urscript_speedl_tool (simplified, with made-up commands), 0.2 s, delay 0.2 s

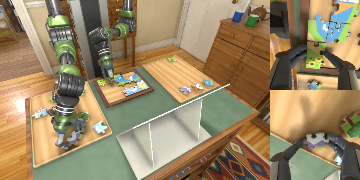R -238 562 326, 0 100 1, 39 0 92, 66, tips 0 -42 145, 12 41 146, -12 42 147. L -142 552 699, 1 100 1, 50 1 -87, 41, tips 0 30 145, 12 -29 147, -12 -29 146. Base. Camera 585, 1 68 74, 100 -2 0

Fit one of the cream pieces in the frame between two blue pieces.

right: speedl(in_tool([0.000, 0.000, 0.000, 0.00, 0.00, 0.00]), a=5)
right: rq_move(159)
right: set_thumb([0.000, -0.002, 0.000])
right: set_index([0.000, 0.007, 0.000])
right: set_middle([0.000, 0.003, 0.000])
left: speedl(in_tool([0.000, 0.000, 0.000, 0.00, 0.00, 0.00]), a=5)
left: rq_move(158)
left: set_thumb([0.000, 0.015, 0.001])
left: set_index([0.000, -0.010, 0.000])
left: set_middle([0.000, -0.010, 0.001])
set_base([0.000, 0.000, 0.00])
